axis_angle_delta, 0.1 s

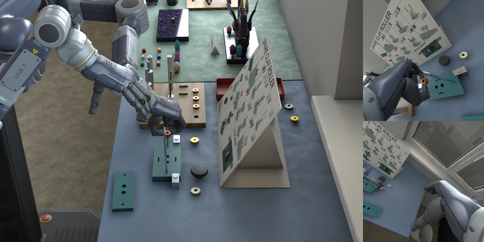R 361 -472 386, 0 0 -100, 100 0 0, 96, tips 15 -12 123, 21 106 124, 4 106 125, -13 107 122, -28 104 102. L 445 -185 112, -6 18 -98, -97 -25 2, 7, tips 18 -31 106, 18 -61 108, 6 -44 66, -10 -42 59, -22 -41 54. Base. Camera 531 -1569 1100, -3 83 -56, 100 1 -3

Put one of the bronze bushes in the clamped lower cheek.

right position: 0.0 0.0 0.0
left position: -0.3 -0.2 -4.7; rotation: -0.38 -0.64 0.67 0.9; gripper: 0.4; thumb: 0.0 -0.1 -0.1; index: 0.0 0.4 -0.1; middle: 0.0 0.0 0.0; ring: 0.0 0.0 0.0; little: 0.1 0.0 0.0
base: 0.0 0.0 0.0
